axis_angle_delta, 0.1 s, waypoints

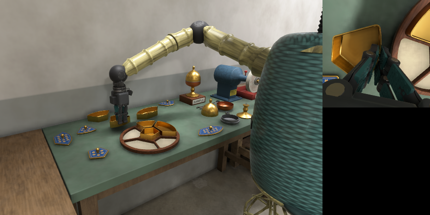R 790 -150 59, 0 0 -100, -88 47 0, 5. Base. Camera 219 733 499, 35 -87 -34, -93 -37 -1

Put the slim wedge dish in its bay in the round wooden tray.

position: -3.8 0.8 3.3; rotation: -0.11 -0.15 -0.98 1.0; gripper: 0.0
base: 0.0 0.0 0.0
